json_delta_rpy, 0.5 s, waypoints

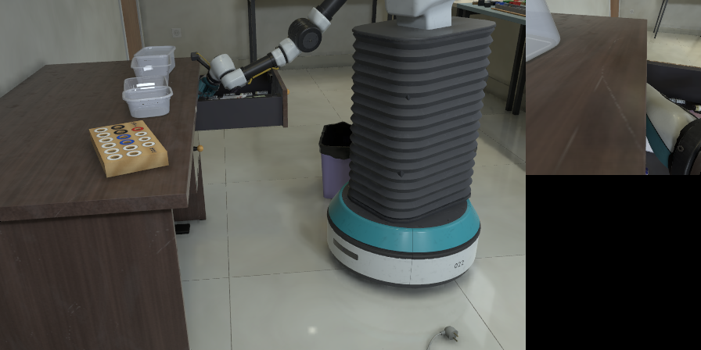R 580 -558 598, 50 -27 -82, -47 -88 0, 69, tips 15 -11 124, 16 103 125, 6 44 74, -10 40 66, -22 39 59. Base. Camera 1290 1174 1141, -45 -78 -42, -86 51 -3

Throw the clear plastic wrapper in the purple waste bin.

{"arm": {"position": {"x": 1.6, "y": -1.1, "z": -1.9}, "grip": 0.61, "thumb": {"thumb_x": -1.0, "thumb_y": 6.0, "thumb_z": 1.0}, "index": {"index_x": -1.0, "index_y": -5.0, "index_z": 1.0}, "middle": {"middle_x": 0.1, "middle_y": -0.2, "middle_z": 0.3}, "ring": {"ring_x": 0.0, "ring_y": 0.0, "ring_z": -0.1}, "little": {"little_x": 0.1, "little_y": 0.0, "little_z": -0.1}}}
